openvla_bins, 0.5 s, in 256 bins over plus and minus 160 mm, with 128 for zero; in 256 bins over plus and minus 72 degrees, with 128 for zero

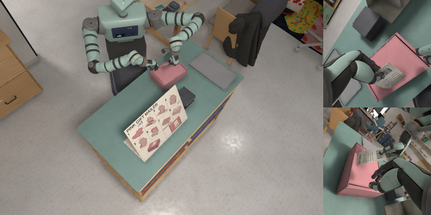R -56 -266 1570, 12 42 90, 97 -23 -2, 9, tips 13 29 104, 18 50 105, 4 50 105. L 59 -310 1581, -41 3 91, -56 -80 -23, 0, tips 13 -33 104, 17 -41 105, 4 -43 103. Base. Camera 2239, 5 -46 -89

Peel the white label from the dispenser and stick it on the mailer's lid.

128 128 128 128 128 128 27 128 128 128 128 128 128 128 128 128 135 141 134 128 128 128 0 128 128 128 128 128 128 128 128 128 128 128 128
